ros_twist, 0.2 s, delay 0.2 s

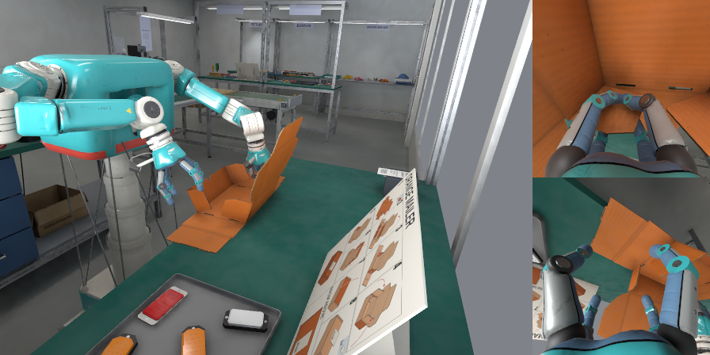R 464 -215 129, 43 12 -90, 15 97 20, 99, tips 0 -57 123, 56 0 123, 0 56 123, -56 0 123. L 541 133 45, 16 18 -97, -69 -68 -25, 2, tips 0 6 122, 7 0 123, 0 -8 123, -8 0 123. Base. Camera 933 -836 475, -34 86 -37, 92 39 5

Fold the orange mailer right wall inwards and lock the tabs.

right_twist: {linear: {x: -0.045, y: -0.119, z: -0.061}, angular: {x: -0.51, y: -0.48, z: 0.97}}
right_gripper: {position: 0.100}
right_thumb: {thumb_x: 0.000, thumb_y: 0.000, thumb_z: 0.000}
right_index: {index_x: 0.000, index_y: 0.000, index_z: 0.000}
right_middle: {middle_x: 0.000, middle_y: 0.000, middle_z: 0.000}
right_ring: {ring_x: 0.000, ring_y: 0.000, ring_z: 0.000}
left_twist: {linear: {x: 0.000, y: 0.000, z: 0.000}, angular: {x: 0.00, y: 0.00, z: 0.00}}
left_gripper: {position: 0.000}
left_thumb: {thumb_x: 0.000, thumb_y: 0.000, thumb_z: 0.000}
left_index: {index_x: 0.005, index_y: 0.000, index_z: 0.008}
left_middle: {middle_x: 0.000, middle_y: 0.000, middle_z: 0.000}
left_ring: {ring_x: 0.000, ring_y: 0.000, ring_z: 0.000}
cmd_vel: {linear: {x: 0.000, y: 0.000}, angular: {z: 0.00}}
